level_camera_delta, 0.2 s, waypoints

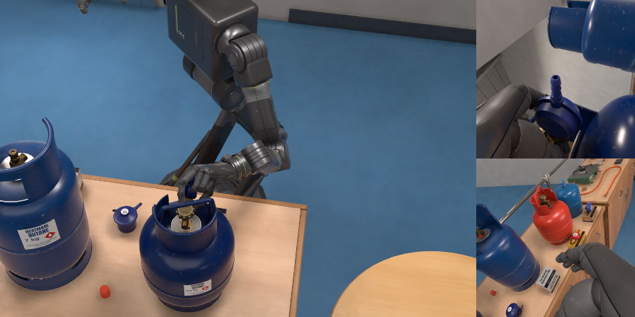R -342 1117 1506, 23 60 -76, -97 18 -14, 96, tips 15 -12 123, 21 106 124, 4 106 125, -13 107 122, -28 104 102. L -85 1326 980, -45 39 -80, 71 70 -6, 23, tips 15 -28 124, 23 -65 125, 7 -68 125, -10 -40 60, -21 -40 54. Camera 1621, 2 76 65, 100 -3 0

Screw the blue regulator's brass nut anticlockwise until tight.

R500500500500500500500 L501501501503500534485t503476492i498512496m499513495r500499498l500500499
